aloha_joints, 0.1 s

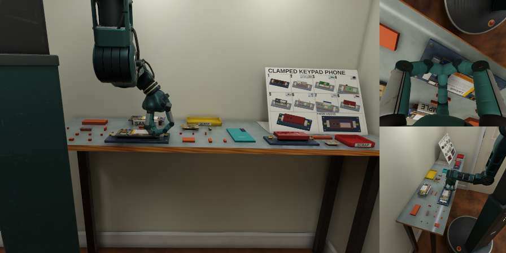R joints -53 -5 97 -40 -92 -89, 296 168 25, 1 1 -100, -77 64 0, 0, tips 0 -7 136, 6 4 135, -7 4 135. Torso joints 750. Base. Camera -163 -530 296, 64 72 -28, 75 -66 3
[-0.923, -0.094, 1.697, -0.702, -1.612, -1.551, 0.00, 0.000, -0.007, 0.136, 0.006, 0.004, 0.135, -0.007, 0.004, 0.135, 0.750, 0.000, 0.000, 0.000]

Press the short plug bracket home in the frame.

[-0.922, -0.091, 1.650, -0.699, -1.587, -1.531, 0.00, 0.000, -0.005, 0.135, 0.003, 0.002, 0.134, -0.003, 0.002, 0.134, 0.749, 0.000, 0.000, 0.000]
